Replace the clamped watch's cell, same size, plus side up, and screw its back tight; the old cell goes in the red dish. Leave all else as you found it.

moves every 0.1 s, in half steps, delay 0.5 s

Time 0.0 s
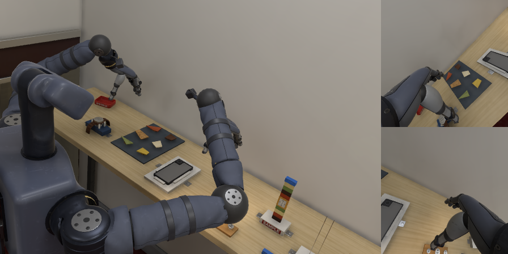C530 R550663508501600500577500563096t515488623i521606624m504606625r487607622l472604602e548648421 L463657566500600500423500436096t515512623i521394624m504394625r487393622l472396602e378654561

hold
Lm500502500
Li498500500m500519499r500511501l500502501
Li496500500m500544485r500542494l502524507
Li495500500m501555462r502564467l506554496
Lm502542456r503552448l507561468
Li498500500m502518468r502524456l504538454
Lm501504487l502512463
Lm501501494r500500495l500500483
Lt500499500i500501500m500500496r500499495l501500494
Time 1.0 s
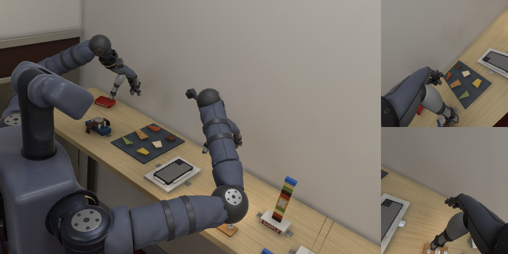C530 R550663508501600500577500563096t515488623i521606624m504606625r487607622l472604602e548648421 L463657566500600500423500436086t515512623i518395624m504427618r487422620l473410608e378654561

L495502503500504500500t500491501i500509501
L486506511500508500500t500487501i500512501m500500498
L471514525500516500500t500486499i500515495
L456524539500526500500t500488493i500514489
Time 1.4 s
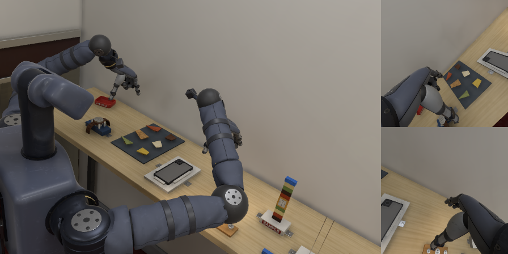C530 R550663508501600500577500563096t515488623i521606624m504606625r487607622l472604602e548648421 L463657566500600500423500436072t515512623i516395624m506456578r490460570l478461563e378654561

L443532552500534500500t500487486i500514483
L436538559500540500500t500489484i499504492
L436544559499540498500t500495491i500503493
L436550557500540500500t500498497i500501499
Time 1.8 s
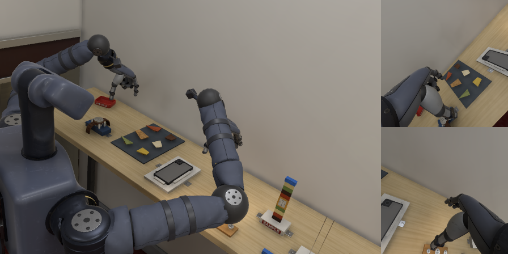C530 R550663508500600500577500563096t515488623i521606624m504606625r487607622l472604602e548648421 L461658568500600500420500440056t515502624i516405625m506456575r490460566l479461559e376654560

L440556552502536499500t500494500i501507498m500500498r500500498l500499499
L451560545502532499500t500497499i500502500m500500499r500500499l500499500
L465556531500522500500t501493498i501506498m500500498r500500497l500500498
L482542516501512502500t500502498i500497499m500500501r500500501l500500501
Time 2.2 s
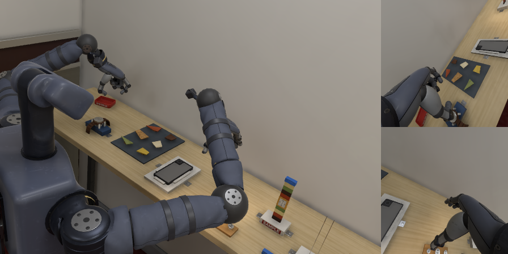C530 R550663509500600500577500563096t515488623i521606624m504606625r487607622l472604602e548648421 L449666579500600500407500463033t516486610i515420611m506456574r490460566l479461559e362658555

L494526506t500503499
hold
L499502498500500500500
hold
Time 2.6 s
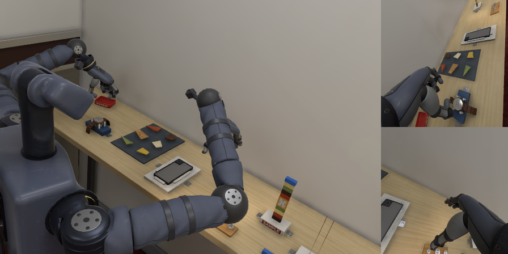C530 R550663509501600500577500563096t515488623i521606624m504606625r487607622l472604602e548648421 L437678590500600500401500487026t516482608i516425609m506456573r490460565l479460559e352658549

hold
hold
L502502499500506500500
L501506502500516500500
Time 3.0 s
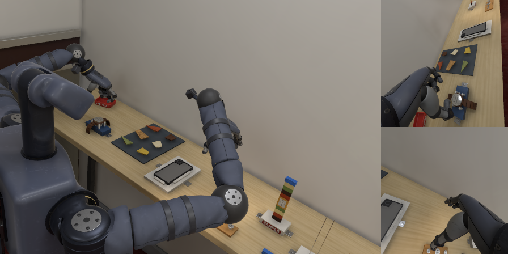C530 R550663508500600500577500563096t515488623i521606624m504606625r487607622l472604602e548648421 L436682591500600500400500490029t516484607i516422608m506456574r490460566l478461560e351658548

L499514506500530500500
L499520506500542500500
L499526506500552500500
L497532507500558500500
L497538507500562500500
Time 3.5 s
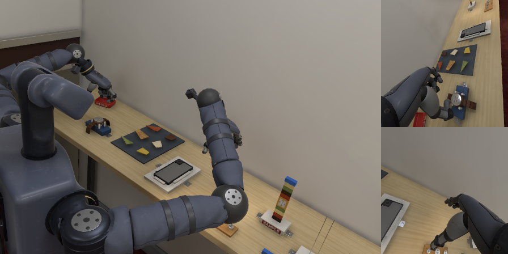C530 R550663509501600500577500563096t515488623i521606624m504606625r487607622l472604602e548648421 L436683591500600500400500492030t516484607i516422608m506456574r490460566l478461560e351658548

L497542507500560500500e547514525
L497544507500552500500e541510519
L498544504500540500500
L498538501501526502500
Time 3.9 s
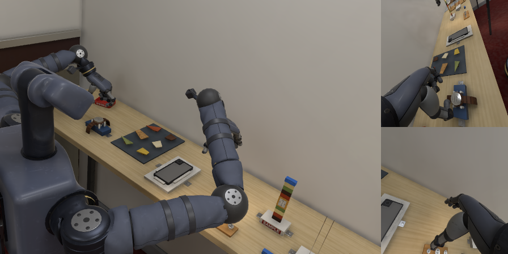C530 R550663509501600500577500563096t515488623i521606624m504606625r487607622l472604602e548648421 L435687592500600500402500521030t516484607i516422608m506456574r490460566l478461560e356660551

L500528500501514502500
L500514500
hold
hold
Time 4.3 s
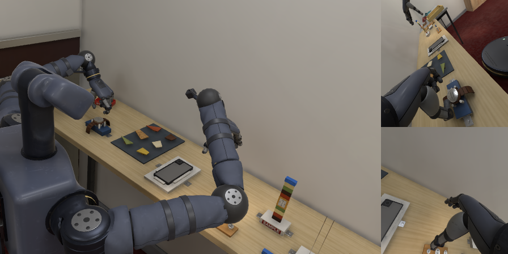C530 R550663509501600500577500563096t515488623i521606624m504606625r487607622l472604602e548648421 L435696594501600500420501560030t516484607i516422608m506456574r490460566l478461560e365663556

hold
hold
L501508502
L499516503
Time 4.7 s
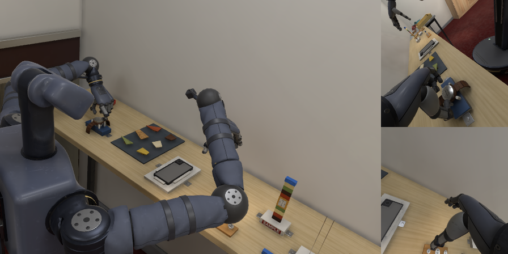C530 R550663509501600500577500563096t515488623i521606624m504606625r487607622l472604602e548648421 L434702594500600500429500570030t516484607i516422608m506456574r490460566l478461560e368665557

L498518501
L500516500
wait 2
Lt500497500i500504500
Lt501495499i501505500
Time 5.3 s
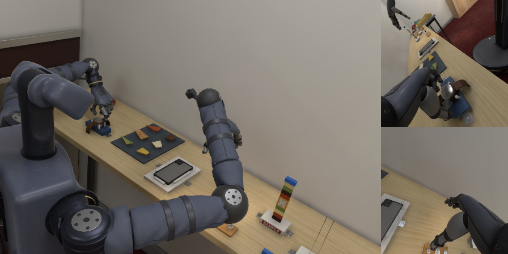C530 R550663509500600500577500563096t515488623i521606624m504606625r487607622l472604602e548648421 L434704595500600500429500570030t516484607i516422608m506456574r490460566l478461560e368665557

hold
Lt501496500i501505500
Li500505500
Lt500498500i500505500
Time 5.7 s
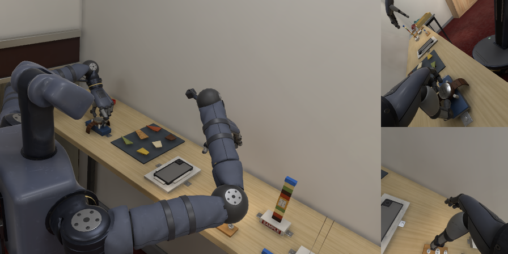C530 R550663509501600500577500563096t515488623i521606624m504606625r487607622l472604602e548648421 L434706595500600500429500570030t516484607i516422608m506456574r490460566l478461560e368666557

Lt500501499i500501499
Lt500498499i501503498m500500498r500500498l500500498
Lm500500497r500500497
Lt500496500i501505499m500500497l501500497
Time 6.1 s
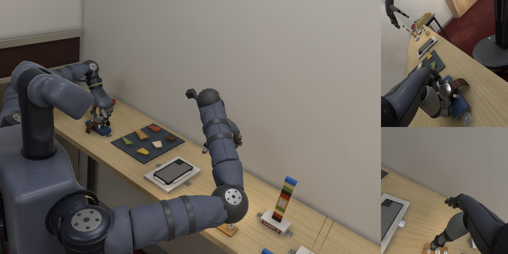C530 R550663509501600500577500563096t515488623i521606624m504606625r487607622l472604602e548648421 L435706595500600500429500570022t517479606i517427608m506456574r490460566l478461560e368666557

Lm500500497r500500497
Lt500496499i501506499m500500497r500500497l501499498
Lt500495499i501507498m500500497l500500498
Lt500494498i501508497m500500497r500500497l500500498
L500502500500490500500
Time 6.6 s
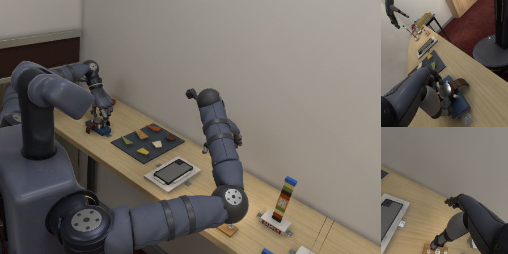C530 R550663509501600500577500563096t515488623i521606624m504606625r487607622l472604602e548648421 L435706595500600500429500570021t517478606i517429607m506456572r490460564l478461558e368666557

L498502501500476500500t500493498i501509497m500500497r500499497l500499498
L498502501500458500500
L498502501500440500500
L498502501500418500500t503492498m500499498r500499498l500499498
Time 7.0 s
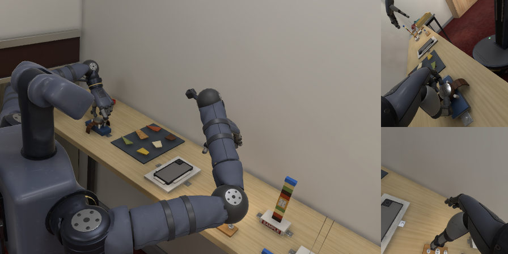C530 R550663508500600500577500563096t515488623i521606624m504606625r487607622l472604602e548648421 L435706595500600500429500570021t517478607i517429608m506456568r490460561l479460555e368666557

L498502501500402500500
L497502499499400498500
L497502499501406497500r500499499
L499502498502412499500
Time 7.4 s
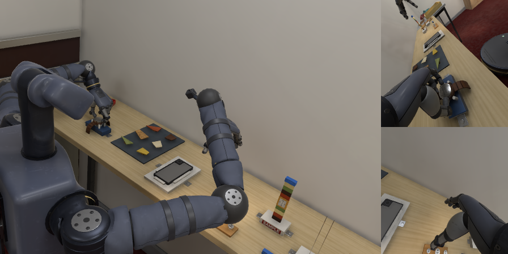C530 R550663508500600500577500563096t515488623i521606624m504606625r487607622l472604602e548648421 L434706595499600500415499552020t515478606i517429608m506456565r490459558l478459553e363665555

L498502497500414500500
L499502498499416498500e487498491
L501502497500416500500
L501502497500414500500
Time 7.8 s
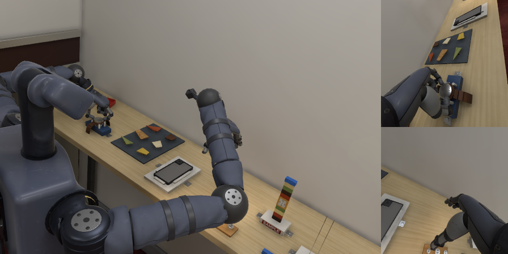C530 R550663508500600500577500563096t515488623i521606624m504606625r487607622l472604602e548648421 L434706595500600500401499486021t517478607i517429608m506455563r490458556l478458551e349659547

L501504497500410500500
L501504497500400500500
L502502496500404500500
L503502498501418502500
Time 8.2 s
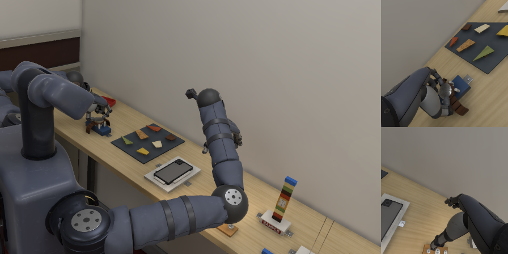C530 R550663508501600500577500563096t515488623i521606624m504606625r487607622l472604602e548648421 L434706595500600500428500430021t517478607i517429608m506455563r490458556l478458551e344656542

L502502499501446502500t501496499i501505499
L502502499500476500500t501500500i500501500
L502502499500510500500t500502500i500498500
L501502502498542501500t500503500i500497500
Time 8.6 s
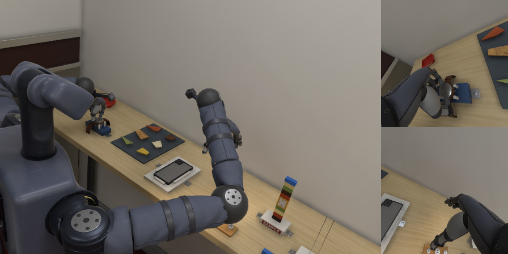C530 R550663508501600500577500563096t515488623i521606624m504606625r487607622l472604602e548648421 L433706594501600500489500401021t517478607i517429608m506455563r490458556l478458551e350659547

L500502500498572501500t499504500i500496500
L500500500500594500500t499504501i499496500
L500498500502600499500t499502500m500501503r500501502l500501501
L498498501502594499500t500501500m500501506r500503503l500500503
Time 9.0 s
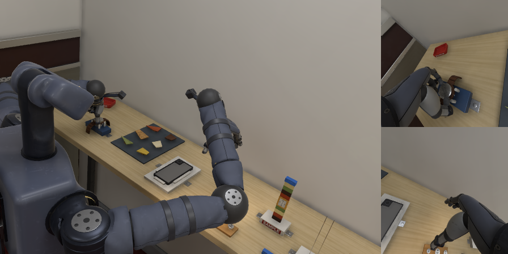C530 R550663508501600500577500563096t515488623i521606624m504606625r487607622l472604602e548648421 L434705594501600500520500402021t517478607i517429608m506455563r490458556l478458551e359664553

L501500502499588498500r500502506l500501503
L502498503499584498500m500500506r500501504l501502506
L502498503501582497500m500500505r500500503
L501498502501582497500m500500504r500500502l500500503
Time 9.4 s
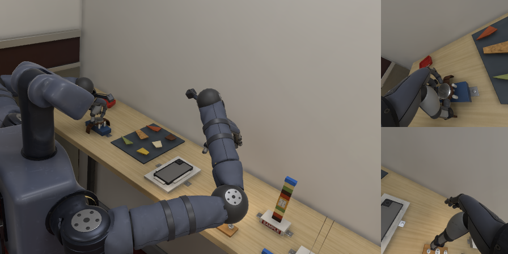C530 R550663508500600500577500563096t515488623i521606624m504606625r487607622l472604602e548648421 L434706594499600499464499407028t516483607i516424608m506455563r490458556l478458551e349659547

L500500500500586500500r500500502l500500502
L502500499500590500500m500500501r500500502
L503500501500598500500m500500501r500500502
L502500499500604500500r500500502e576534549
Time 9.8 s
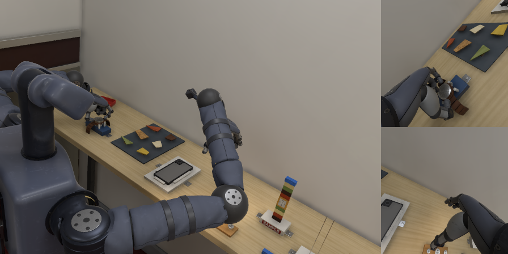C530 R550663509500600500577500563096t515488623i521606624m504606625r487607622l472604602e548648421 L434706595499600499415499447028t516483607i516423608m506456571r490460562l478460556e344655543

L503500498500596500500
L503500498500580500500t500498500i500503500
L501500497500550500500t501495500i501505500
Lt501495500i501505500
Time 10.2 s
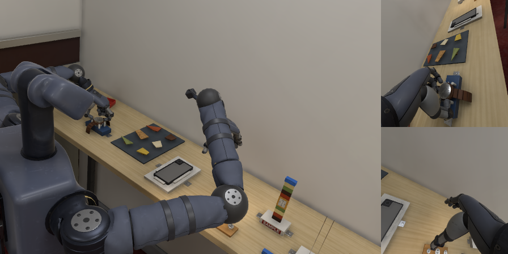C530 R550663509501600500577500563096t515488623i521606624m504606625r487607622l472604602e548648421 L434706595500600500400500509028t516483607i516423608m506456574r490460564l478461559e350659547

L497500499t501496500i501505500
L498500501501498502500t499502500i500505500
L500500500501478502500t499501499i500502499
L500502500500454500500t500497499i501505498m500500498r500499498l501500499
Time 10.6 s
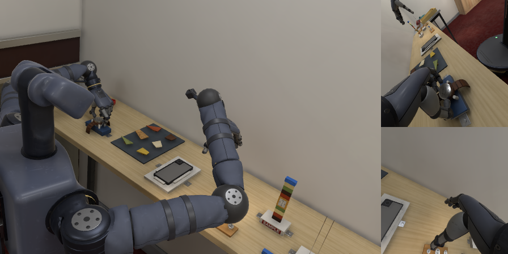C530 R550663509500600500577500563096t515488623i521606624m504606625r487607622l472604602e548648421 L435706594501600499426501567027t516482607i516425608m506456574r490460566l478461559e366666556

L496502500500430500500t500493498i501507497m500500497r500500497l501500497
L496500500500414500500t501493499m500500497
L496500500500406500500t501492498i501509497m500500497r500500497
L497500499500404500500m500500497r500500497l501500498
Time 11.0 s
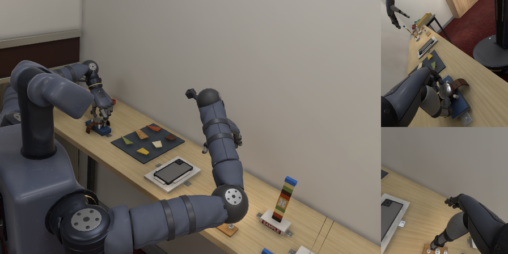C530 R550663508501600500577500563096t515488623i521606624m504606625r487607622l472604602e548648421 L435706594500600500427500569022t516480607i517429608m506456574r490460566l478461559e368667557

L497500499500408500500m500500497l501499498e449474464
L497500499502414499500m500500497r500500497l500500498
L499500498502416499500m500500497l500500498
L498502497500418500500m500500497r499499497l500500498
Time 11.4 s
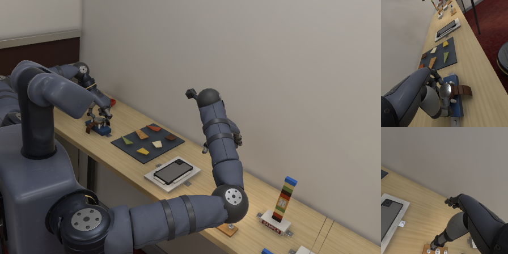C530 R550663509500600500577500563096t515488623i521606624m504606625r487607622l472604602e548648421 L434706595500600500402500521021t516479607i517430607m506456571r491460563l479461557e356662551

L500502496500416500500
L501502497500414500500m500500497l500499498
L501502497500410500500
L501502497500408500500m500499498r500499499l500499499
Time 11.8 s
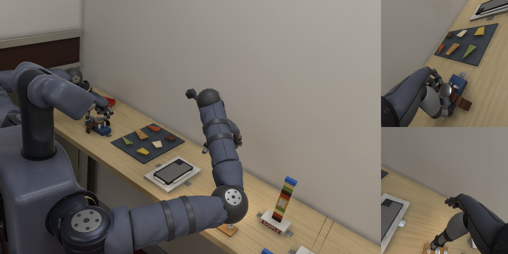C530 R550663509500600500577500563096t515488623i521606624m504606625r487607622l472604602e548648421 L434706595499600500407499463021t516479607i517430608m506456568r491460560l479460554e345657544

L501502497500410500500
L501500497501422502500e559532541
L502500499501440502500r500498499l500499499
L502500499501466502500
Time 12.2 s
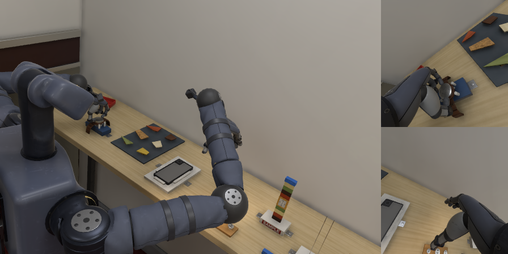C530 R550663509501600500577500563096t515488623i521606624m504606625r487607622l472604602e548648421 L433706595500600500453500412021t516478607i517429608m506456564r490459557l479460552e345656544

hold
L502500499498500501500
hold
hold
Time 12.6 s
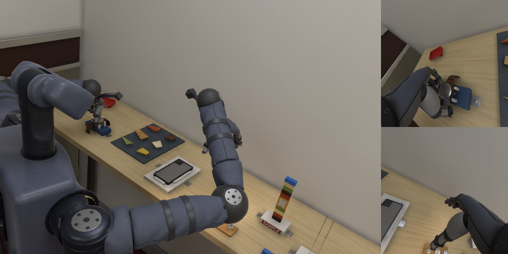C530 R550663509501600500577500563096t515488623i521606624m504606625r487607622l472604602e548648421 L433706594500600500513500401021t516478607i517429608m506455563r490458557l478459551e356663551

Lt501495498i501506498
L502502499500506500500t500499500i500502500
L503502501500530500500t500501500i500499500
L501502502498558501500t500503500i500498500
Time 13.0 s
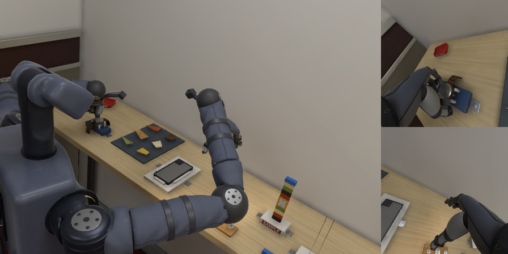C530 R550663509501600500577500563096t515488623i521606624m504606625r487607622l472604602e548648421 L433706594500600500522500402021t516478607i517429608m506455563r490457556l478458550e359665553

L500502500498584501500t499504500i500496500
L500500500500600500500t498504501i500496500
L498498501501598497500t499502500i499496500m500500501r500501501l500500501e449470461
L498498501501590497500t501501500m500501505r500502504l500502503
L501498502501584497500m500501506l501503504
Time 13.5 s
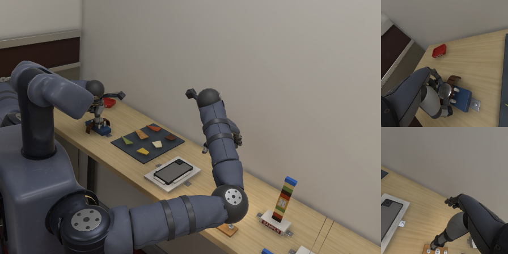C530 R550663508500600500577500563096t515488623i521606624m504606625r487607622l472604602e548648421 L434706594500600500513500401022t516479607i517429608m506455563r490457556l478458550e357663552

L502500503499582498500m500500506r500502506l500501504
L499500503500582500500m500500506r500500504l501500503
L501500502502584499500m500500505r500500503l500500502
L502498499502588499500m500500504r500500502l500500502
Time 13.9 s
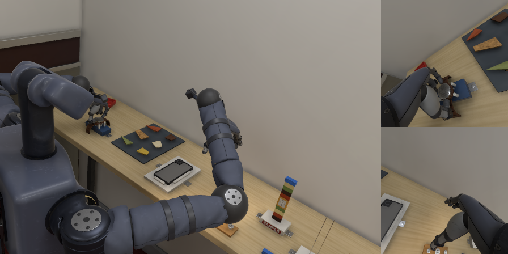C530 R550663508501600500577500563096t515488623i521606624m504606625r487607622l472604602e548648421 L434706594499600499448499414028t514483607i516424608m506455563r490457556l478458551e346656544

L502498499500594500500r500501503l500500502
L503500501500602500500r500500502
L503502498500602500500r500500502l501500502e581534550
L503500498500590500500
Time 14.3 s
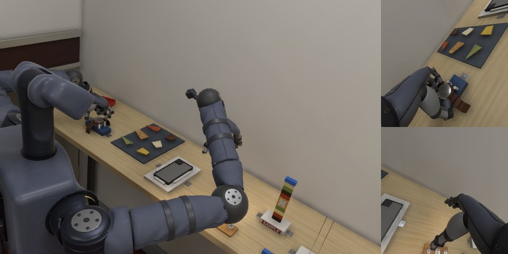C530 R550663509501600500577500563096t515488623i521606624m504606625r487607622l472604602e548648421 L434706595499600499408499460029t516483607i516423608m506456570r490460562l478460555e345656543

L502498499500566500500t501494499i501505499l501501502
L499500498499534503500
Li501505500
Lt499502500i500505500
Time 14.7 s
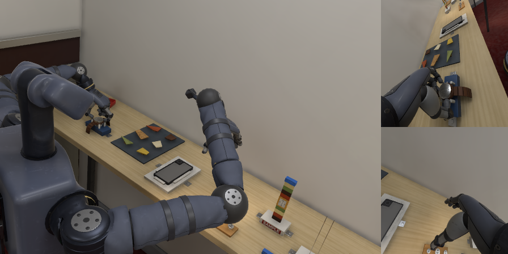C530 R550663509501600500577500563096t515488623i521606624m504606625r487607622l472604602e548648421 L434706595500600500404500528029t516483607i516423608m506456574r490460565l478460558e355662551

L500500500500488500500i500501500
L500500500500466500500t500499500i500503499m500500499r500500499l500500499
L498500501500442500500t501495499i501505498m500500497r500500497l500500497
L496500500502422499500t501493499i501506498
